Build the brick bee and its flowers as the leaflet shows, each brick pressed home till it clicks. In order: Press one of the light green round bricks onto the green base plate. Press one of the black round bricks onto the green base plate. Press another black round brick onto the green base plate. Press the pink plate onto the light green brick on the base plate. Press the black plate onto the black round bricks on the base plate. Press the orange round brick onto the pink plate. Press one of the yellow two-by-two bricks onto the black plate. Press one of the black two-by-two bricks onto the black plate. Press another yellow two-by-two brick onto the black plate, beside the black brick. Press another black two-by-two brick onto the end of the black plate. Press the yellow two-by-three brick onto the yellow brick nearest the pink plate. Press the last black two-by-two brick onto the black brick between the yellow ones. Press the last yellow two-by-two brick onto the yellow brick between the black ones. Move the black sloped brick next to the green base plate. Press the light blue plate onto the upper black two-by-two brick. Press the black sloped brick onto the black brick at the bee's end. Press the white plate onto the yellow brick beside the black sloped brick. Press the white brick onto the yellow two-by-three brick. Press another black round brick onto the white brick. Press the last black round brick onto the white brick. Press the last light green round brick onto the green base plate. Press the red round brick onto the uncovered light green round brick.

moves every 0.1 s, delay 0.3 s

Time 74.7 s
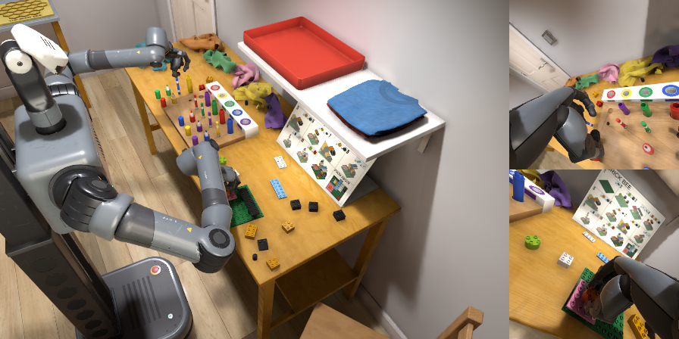C546 R472740462501600501592499538023t517528623i525567624m506568624r487542557e473683365 L422697581500600500468500405013t517474607i526433609m506456575r487460567e325664537

R498500500
R497500499
R499500498
R501500497
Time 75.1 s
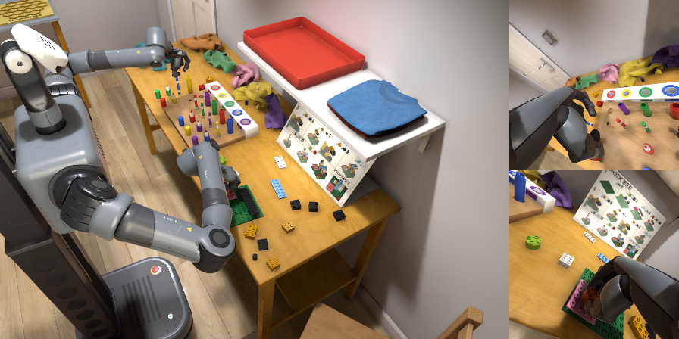C546 R472741462501600501592499539023t517528623i525567624m506568624r487542557e473683365 L422697581500600500468500405013t517474607i526433609m506456575r487460567e325664537

R501501499
R501502501
R501508501
R500513501
